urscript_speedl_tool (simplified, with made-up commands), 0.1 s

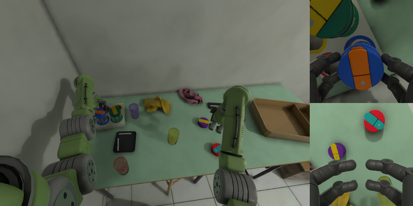R 316 594 400, 4 98 17, -43 17 -89, 13, tips 18 -15 130, 18 14 130, -18 14 131, -18 -14 130. L -367 683 550, 0 100 0, -33 0 -94, 66, tips 18 40 146, 18 -42 147, -18 -40 147, -18 39 147. Base. Camera 807, 0 73 68, 100 0 0

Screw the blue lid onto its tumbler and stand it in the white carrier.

right: speedl(in_tool([0.000, -0.003, -0.003, 0.00, 0.03, 0.84]), a=5)
right: rq_move(229)
right: set_thumb([0.000, 0.000, 0.000])
right: set_index([0.000, 0.000, 0.000])
right: set_middle([0.000, 0.000, 0.000])
right: set_ring([0.000, 0.000, 0.000])
left: speedl(in_tool([0.011, -0.006, -0.159, 0.00, 0.00, 0.00]), a=5)
left: rq_move(118)
left: set_thumb([-0.001, 0.017, 0.001])
left: set_index([0.000, -0.014, 0.001])
left: set_middle([0.000, -0.014, 0.001])
left: set_ring([0.000, 0.012, 0.001])
set_base([0.000, 0.000, 0.00])
